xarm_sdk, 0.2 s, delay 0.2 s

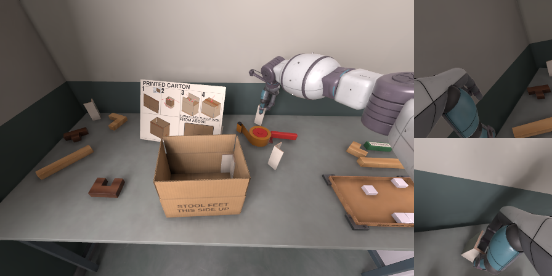R 960 -417 898, -15 16 -98, 65 -73 -22, 1, tips 22 29 155, 29 50 140, 8 51 136. L 662 604 1099, 17 15 -97, -59 -78 -22, 46, tips 21 -13 153, 21 -103 155, 8 -54 92. Base. Head -7 43. Camera 213 -10 1415, 73 -9 -68, -12 -99 0
right.set_servo_cartesian([960.0, -416.7, 897.9, -167.2, 0.2, 41.6])
right.set_gripper_position(4)
right.move_thumb(21.9, 29.4, 154.7)
right.move_index(29.1, 50.1, 139.8)
right.move_middle(7.5, 50.7, 135.7)
left.set_servo_cartesian([662.0, 604.0, 1098.9, -167.2, -2.6, -37.6])
left.set_gripper_position(325)
left.move_thumb(21.3, -12.8, 153.5)
left.move_index(21.4, -103.2, 154.7)
left.move_middle(8.4, -54.2, 92.5)
base.move(0.0, 0.0, 0.0)
head.move(-6.9, 42.8)

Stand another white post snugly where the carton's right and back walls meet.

right.set_servo_cartesian([959.3, -416.1, 981.0, -167.2, 0.2, 41.6])
right.set_gripper_position(3)
right.move_thumb(22.9, 32.4, 154.8)
right.move_index(29.4, 48.0, 138.4)
right.move_middle(8.3, 46.9, 131.9)
left.set_servo_cartesian([661.7, 604.1, 1099.2, -167.2, -2.6, -37.6])
left.set_gripper_position(327)
left.move_thumb(21.2, -12.8, 153.3)
left.move_index(21.4, -102.9, 154.7)
left.move_middle(8.4, -54.2, 92.6)
